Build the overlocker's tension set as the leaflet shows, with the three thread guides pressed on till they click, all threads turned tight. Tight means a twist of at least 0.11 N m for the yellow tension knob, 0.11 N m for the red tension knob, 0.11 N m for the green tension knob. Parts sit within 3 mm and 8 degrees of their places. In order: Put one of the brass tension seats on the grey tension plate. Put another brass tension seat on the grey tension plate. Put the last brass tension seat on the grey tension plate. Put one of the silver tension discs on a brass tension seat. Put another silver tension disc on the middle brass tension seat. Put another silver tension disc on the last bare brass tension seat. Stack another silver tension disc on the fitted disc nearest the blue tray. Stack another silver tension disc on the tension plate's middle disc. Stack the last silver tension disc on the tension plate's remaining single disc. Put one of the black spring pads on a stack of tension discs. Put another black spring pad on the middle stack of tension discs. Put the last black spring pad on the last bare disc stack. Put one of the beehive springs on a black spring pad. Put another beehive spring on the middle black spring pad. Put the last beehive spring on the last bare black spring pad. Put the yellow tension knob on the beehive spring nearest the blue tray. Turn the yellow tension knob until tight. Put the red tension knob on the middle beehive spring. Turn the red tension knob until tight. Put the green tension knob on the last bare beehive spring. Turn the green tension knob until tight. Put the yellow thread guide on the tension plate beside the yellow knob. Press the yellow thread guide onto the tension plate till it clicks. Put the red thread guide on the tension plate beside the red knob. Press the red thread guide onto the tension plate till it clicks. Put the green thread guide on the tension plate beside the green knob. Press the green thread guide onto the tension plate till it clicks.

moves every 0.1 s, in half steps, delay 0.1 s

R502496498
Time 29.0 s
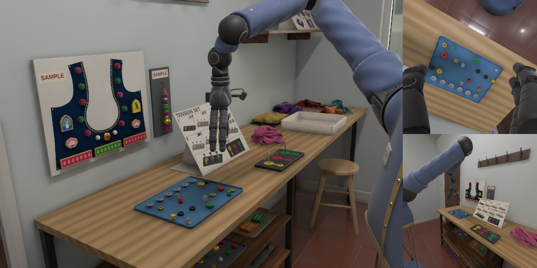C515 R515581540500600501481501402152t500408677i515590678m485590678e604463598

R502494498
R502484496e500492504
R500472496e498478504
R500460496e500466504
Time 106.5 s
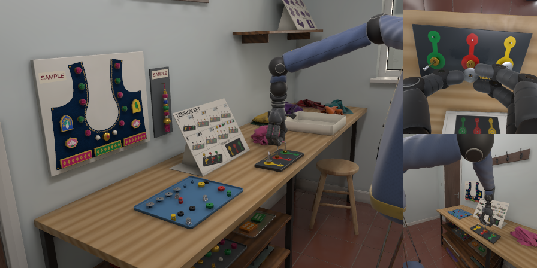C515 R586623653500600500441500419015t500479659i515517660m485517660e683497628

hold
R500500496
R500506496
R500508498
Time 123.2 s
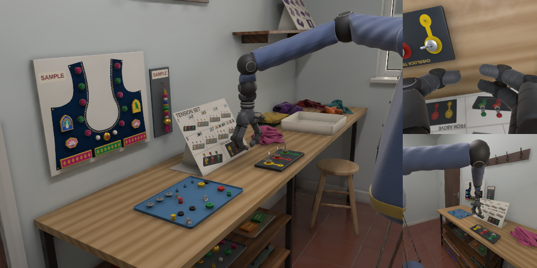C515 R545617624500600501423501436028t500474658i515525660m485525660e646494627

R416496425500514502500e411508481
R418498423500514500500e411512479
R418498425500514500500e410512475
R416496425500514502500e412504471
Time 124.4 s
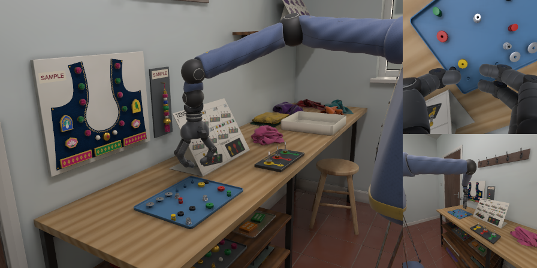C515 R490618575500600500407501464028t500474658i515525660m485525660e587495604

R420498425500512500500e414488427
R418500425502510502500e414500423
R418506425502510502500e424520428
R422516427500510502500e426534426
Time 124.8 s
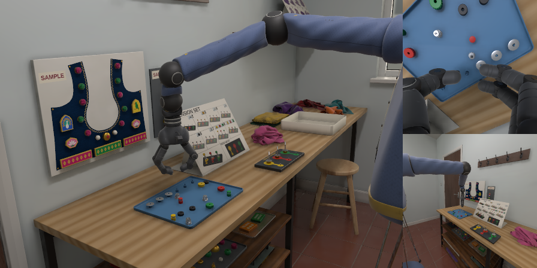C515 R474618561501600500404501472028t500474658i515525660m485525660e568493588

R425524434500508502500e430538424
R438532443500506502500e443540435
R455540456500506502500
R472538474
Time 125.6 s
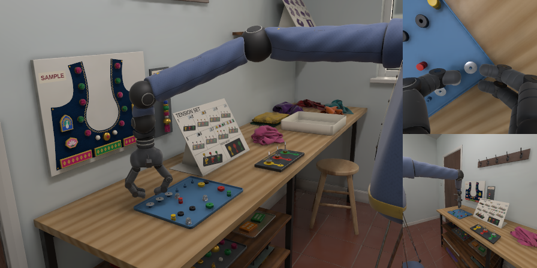C515 R451631541500600500402500482028t500474658i515525660m485525660e549506567

hold
R502518498
R502536500
R500540498
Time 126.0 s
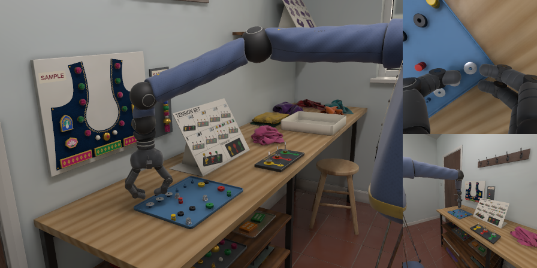C515 R451633541500600500402500481028t500474658i515525660m485525660e549508567

R500530498
R502516498
hold
hold
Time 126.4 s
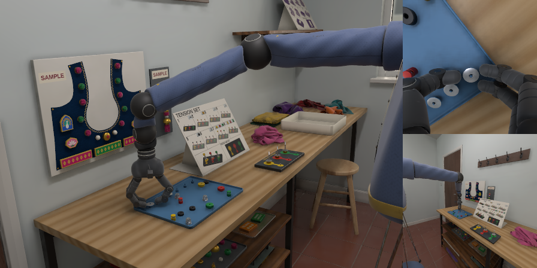C515 R451640541500600500402500481028t500474658i515525660m485525660e549513567

R500498498
Rt500504500i500496500m500495499
Rt500507500i500493500m500493499
Rt500501499i500499499m500498499
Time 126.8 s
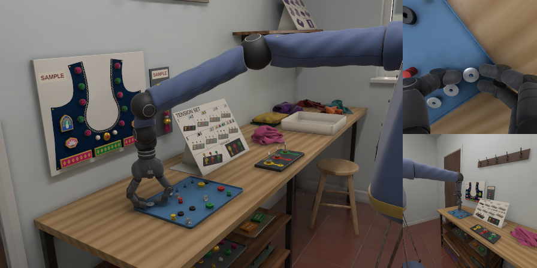C515 R451640542500600500402500481024t500476658i515523660m485523660e549513567

Rt500501500i500498500m500498500
Rt500502500i500495500m500496500
Rt500503501i500496501
Rt500504500i500495500m500495500
Rt500500499i500500499m500500499
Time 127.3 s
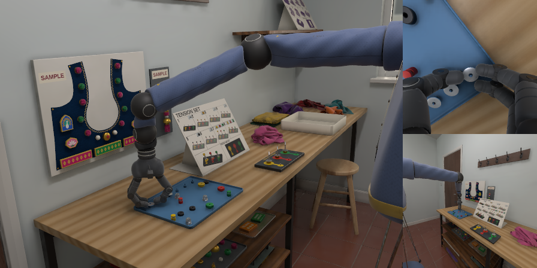C515 R451640542500600500402500481016t500479659i515518660m485518660e549513567

R500496498t500500499i500499499m500500499
R500486498i500500499m500501500
R502474498t500502500i500498500m500499500e498486498
R502460498500498500500e500478500
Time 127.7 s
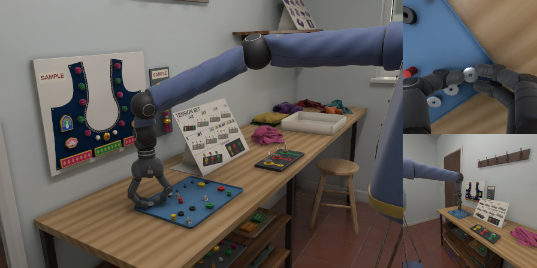C515 R451639542500600500402500481016t500479658i515518660m485517659e549512567

R506450500e504474504
R519442512500496500500i500498499e516464521
R536444525500494500500t500502499m500498500e527460534
R557454541498492498500
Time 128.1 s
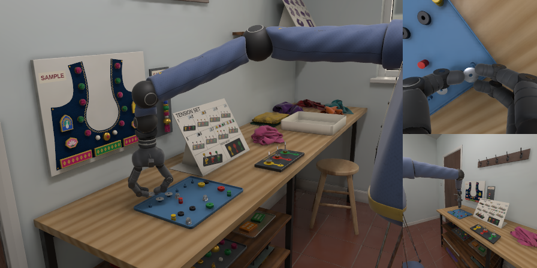C515 R452631542499600500402500480015t500480659i515517660m485517660e552504570

R570462552498490498500
R579478561500488498500t500503499i500498499m500498499
R583490561500486498500e567484568
R585496561500486498500i500497499e571484566
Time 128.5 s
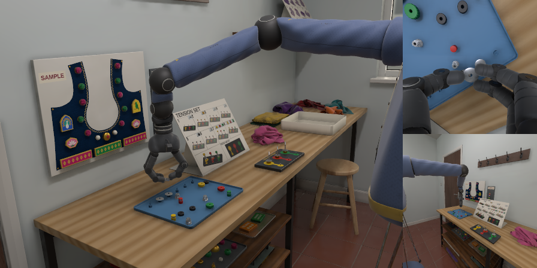C515 R467621554499600500404500472014t500480659i515517660m485517660e564497585

R583494563500486500500e569484560
R585498563498484498500t500502499i500498499e570490556
R585498563498484498500e574490554
R583498561500484498500e574490550
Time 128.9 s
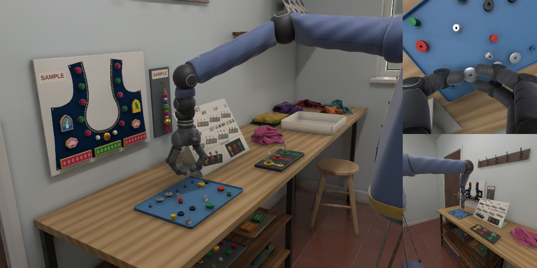C515 R484621567499600500407499463014t500480659i515517660m485517660e581492599

R583496561500482498500e574490546
R583498561500482498500e577492544
R583496563500484500500e577492540
R585496563500484500500e581494539
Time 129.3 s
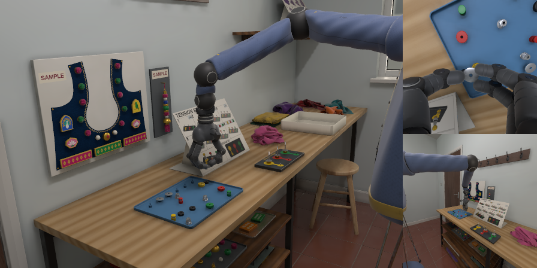C515 R502621581500600500413500451014t500480659i515517660m485517660e599489610

R585496561500482498500e579494535
R583498563500482498500e578494530
R581496563500484500500e582496529
R585498561500484498500t500503498e584498527
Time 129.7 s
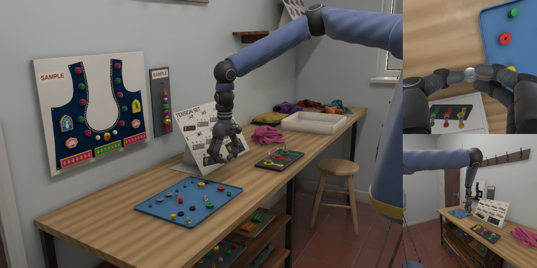C515 R523621597500600500421499438014t500480659i515517660m485517660e618486619

R585498561500484498500e582496523
R583496563502484498500e583502521
R581496561502486498500e592526524
R583498561500486498500
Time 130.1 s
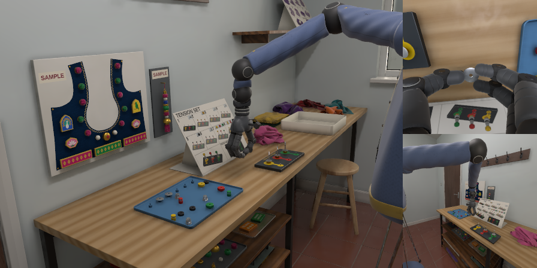C515 R542621612500600500430500429014t500480659i515517660m485517660e638485624

R583498563500488500500
R579496559500490500500
R574496552500490498500
R561498545502492498500e554502502
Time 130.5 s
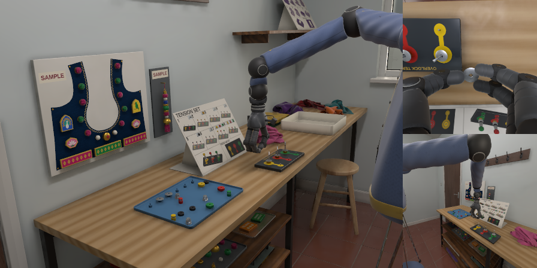C515 R560621626500600500437499423014t500480659i515517660m485517660e658489627

R549500536502496500500t500502499
R534504523500498500500
R523506514500498498500e520524504
R509504507i500498500e508518503
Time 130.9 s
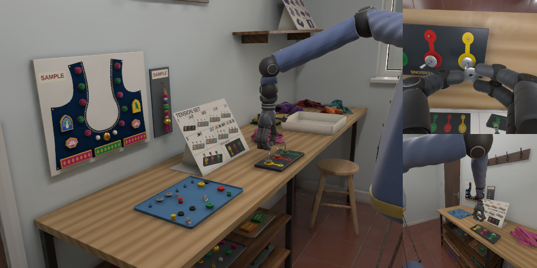C515 R571622634499600500440499420014t500480659i515517660m485517660e669490628

hold
R500496496
hold
hold
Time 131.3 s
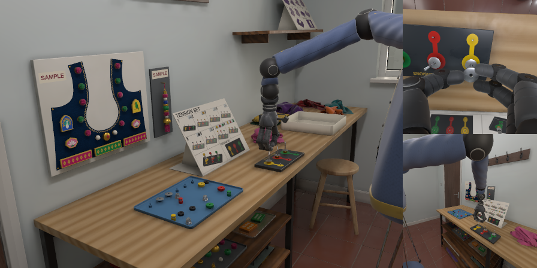C515 R573623635500600500441500420014t500480659i515517661m485517660e671492628

hold
R498504500
R498508500
R498508498
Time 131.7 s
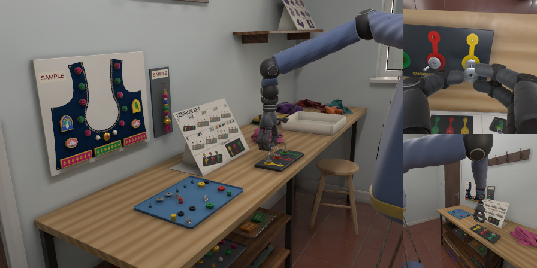C515 R573623635500600500440500420014t500480659i515517661m485517660e670492628

R500508496
R500506496
R500506496500500502500
R500512498
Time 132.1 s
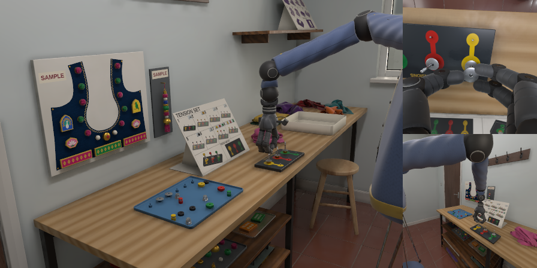C515 R572626635500600500440500420014t500480659i515517661m485517660e669494628

R500518498
R500522498e498528504
R500526496e502540504
R500526498
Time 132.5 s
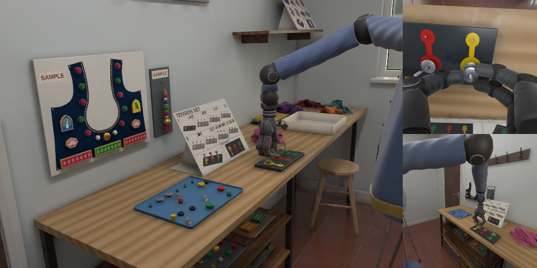C515 R572631635500600500441500420014t500480659i515517661m485517660e669497629

R500520498
R500512496
R500508496
R500502498
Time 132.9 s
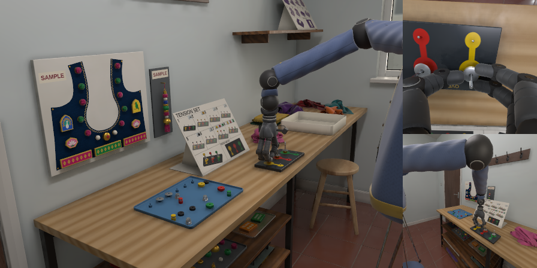C515 R572636635500600500440500420014t500480659i515517661m485517660e669501629

hold
Ri500498499
hold
hold
Rt500501500i500499500m500499500
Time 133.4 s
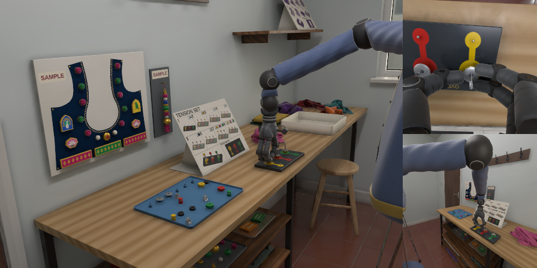C515 R572636636500600500440500420014t500480658i515517660m485517660e669501629

Rt500499500i500501500m500501500
Rt500497500i500502500m500502500
Rt500496500i500504500m500504500
Rt500495500i500505500m500505500
Rt500496500i500508500m500508500
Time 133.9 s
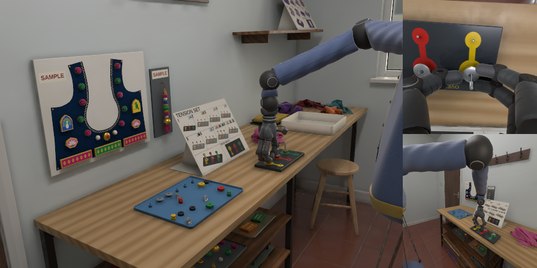C515 R572636636500600500440500420020t500477658i515519660m485519660e669502629

Ri500508500m500507500
Ri500504500m500503500
Ri500501500
R500494496i500499500
R500482498
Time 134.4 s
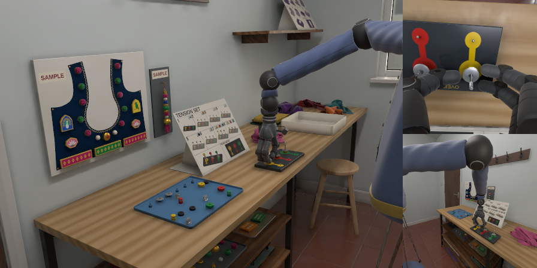C515 R572636636500600500440500420030t500474658i515527660m485526660e669502629

R500466498i500499500
R502450498
R500440496
R495442494
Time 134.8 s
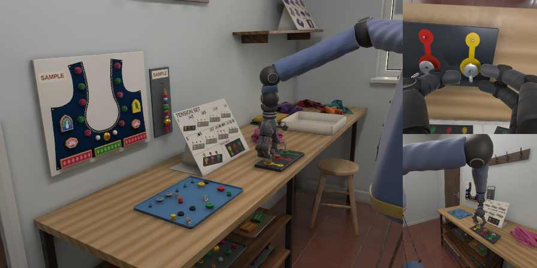C515 R572630636500600500440500420029t500474658i515526660m485525660e671499629

R485452487500498498500e488480499
R468466475500494498500e468484499
R449476462500492500500e448484498
R436484449500492500500
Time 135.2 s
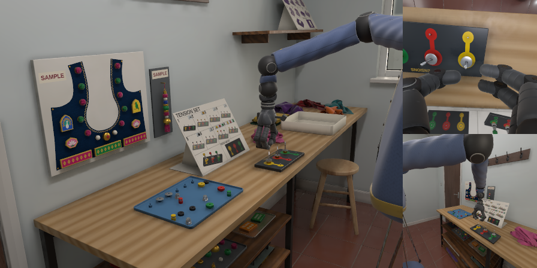C515 R569620633500600500442500418029t500474658i515525660m485525660e669495628

R425486442500490500500
R417492437500486500500
R415496435500484500500e406496490
R415496433500484500500e405494486
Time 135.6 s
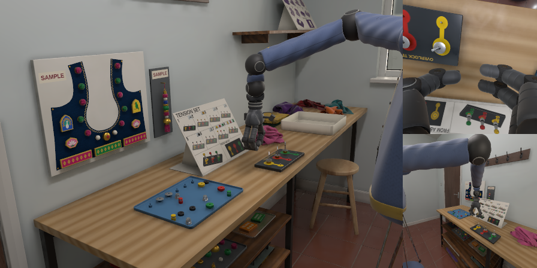C515 R553618621500600500449500414029t500474658i515525660m485525660e653492627

R413496433500484500500e409500485
R415498435500482502500e407504480
R415496435500480502500
R415496435500480502500
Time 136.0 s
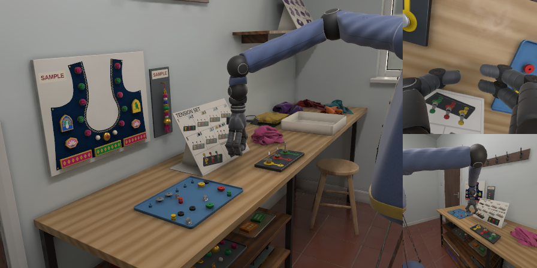C515 R534618607500600500461500408029t500474658i515525660m485525660e632491624

R415498433500480500500
R415496435500482500500e407500464
R413496435500480502500e409498460
R415496435502480502500e413502459
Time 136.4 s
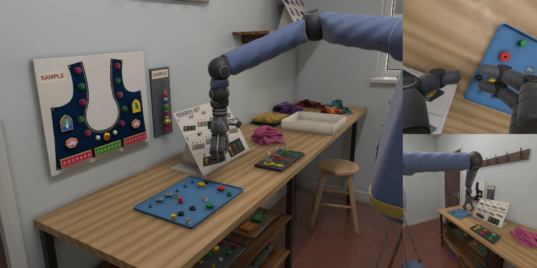C515 R514618593501600500475500403029t500474658i515525660m485525660e611491617

R415496433502480502500e413506455
R415496433500482502500e414508451
R415498435500482500500e414510447
R413498435500482500500e414512443
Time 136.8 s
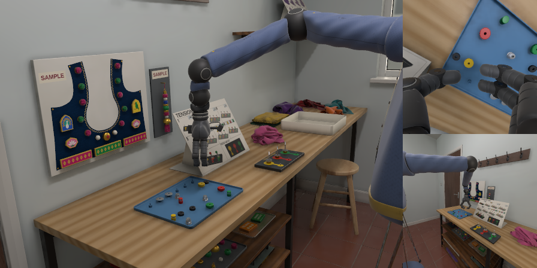C515 R495617579500600500489500401029t500474658i515525660m485525660e592491606

R415500435500482502500e417510439
R415504435502484502500
R417510435502486502500
R421520439500486502500
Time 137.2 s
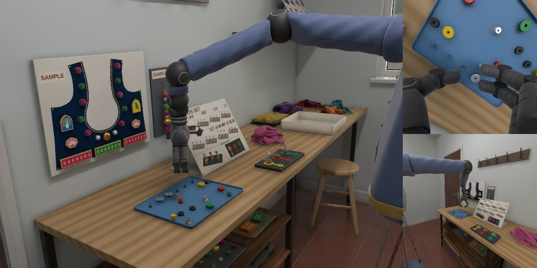C515 R476618565501600500503500400029t500474658i515525660m485525660e573492592

R430528446500488502500
R447536460502492502500
R464538471502494502500e461532459
R483536483e476526474
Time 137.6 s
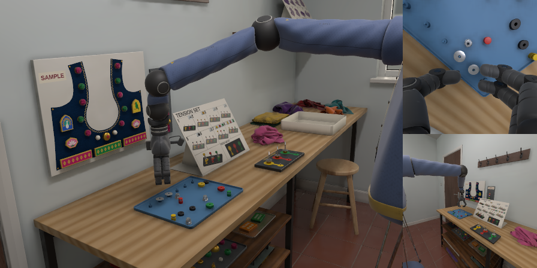C515 R461625554500600500512500401029t500474658i515525660m485525660e559498579

R495524492500498502500
R500512498
R500502498
hold
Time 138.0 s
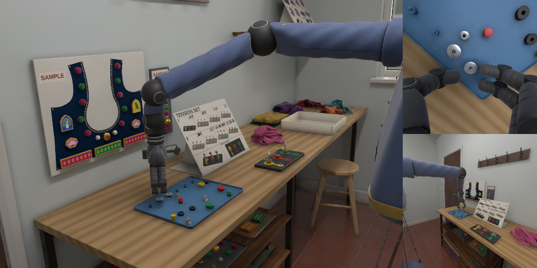C515 R458631552500600500514500401029t500474658i515525660m485525660e556502576

hold
R500518496
R500536496
R500540496
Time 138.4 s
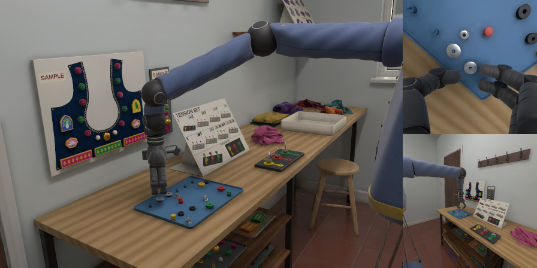C515 R458633552500600500514500401029t500474658i515525660m485525660e556503576

R500530498
R500516498
hold
hold
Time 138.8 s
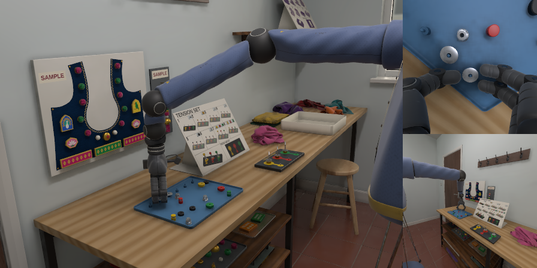C515 R458640552500600500514500401029t500474658i515525660m485525660e555508575

hold
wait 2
R502498498
hold
R502498498
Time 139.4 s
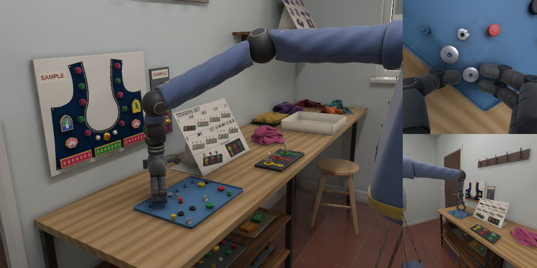C515 R458640552500600500514500401029t500474658i515525660m485525660e555508575

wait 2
Rt500504500i500496500m500496500
Rt500510500i500489500m500489500
Rt500501500i500499500m500499500
Rt500501500i500498500m500498500
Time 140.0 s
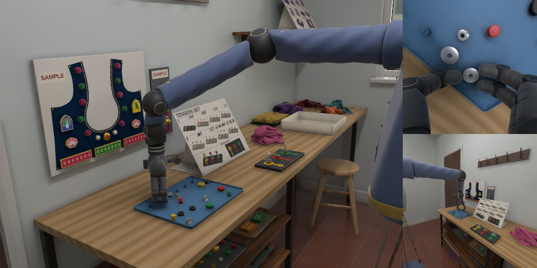C515 R458640552500600500514500401025t500476658i515523660m485523660e555508575

Rt500497500i500499500m500499500
Rt500501499i500496499m500496499
Rt500502500i500497500m500497500
Rt500505500i500496500m500496500
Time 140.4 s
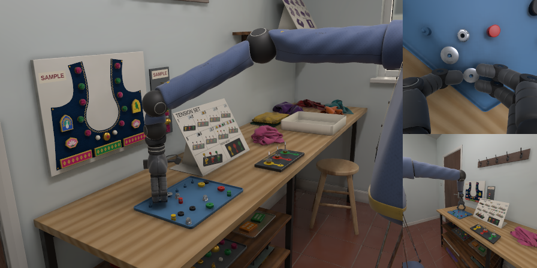C515 R458640552500600500514500401018t500478658i515519660m485519660e555508575

hold
Rt500500499i500500499m500499499
R500496498t500501498i500499498m500499498
R500486498i500499499
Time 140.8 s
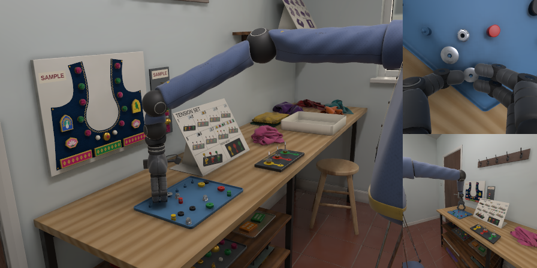C515 R458640552500600500514500401014t500480659i515517660m485517661e555508575

R500474498t500503499i500498499m500498499
R504458498i500498500
R508448501500502498500
R523440516500506498500
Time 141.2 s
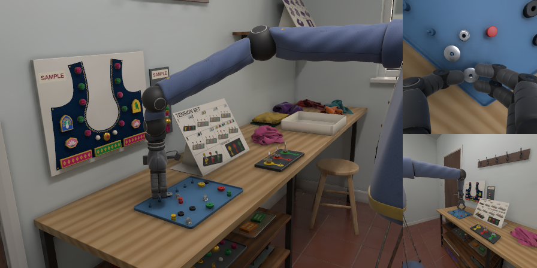C515 R458635552500600500514500401015t500480658i515517660m485517660e556505576

R542442532500508500500e537462539
R564454547500508500500e556464557
R577466559500510500500
R585480565500512498500
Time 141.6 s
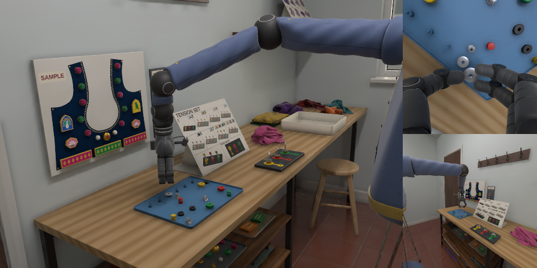C515 R467623559499600500508500400015t500480658i515517660m485517660e565496585

R587490567500514498500
R587496565500516498500e575498560
R587498565498516498500e578496557
R587498565498516498500
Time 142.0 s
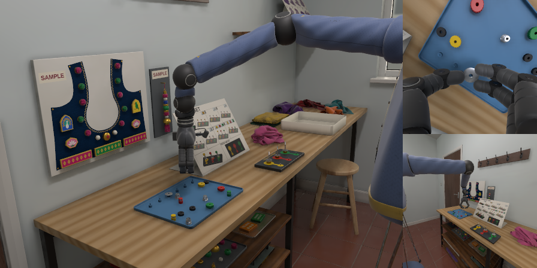C515 R486621574499600501498501400015t500480658i515517660m485517660e583493601

R587496567500516500500
R587496565500516500500
R587496565500518498500e579500541
R587498565500518498500e581496537
